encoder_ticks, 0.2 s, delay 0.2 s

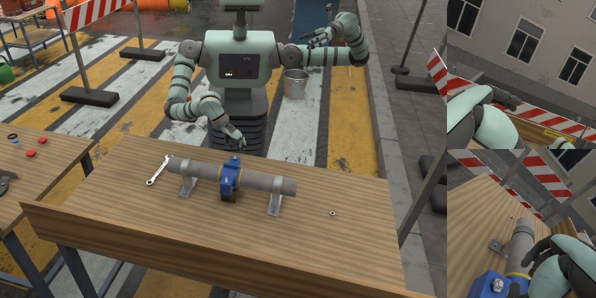R joints 61 20 -24 88 86 -103 23, 555 -15 992, 1 3 -100, 53 85 3, 16, tips 14 20 90, 14 59 92, 5 37 62. L joints 20 90 35 122 132 -57 94, 376 229 1350, 10 -95 -28, -99 -8 -10, 81, tips 13 10 103, 18 -89 104, 3 -89 105. Torso joints 251. Base. Camera 1538 -37 1760, -79 -2 -61, -3 100 0
2740,2279,1776,3044,3026,882,2308,16,14,20,90,14,59,92,5,37,62,2278,3071,2452,3441,3548,1403,3117,81,13,10,103,18,-89,104,3,-89,105,251,0,0,2048

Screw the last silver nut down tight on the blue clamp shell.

2745,2274,1773,3034,3022,884,2306,15,13,20,90,14,59,92,5,37,62,2276,3062,2452,3435,3553,1396,3108,81,13,10,103,18,-89,104,3,-89,105,251,11,32,2063
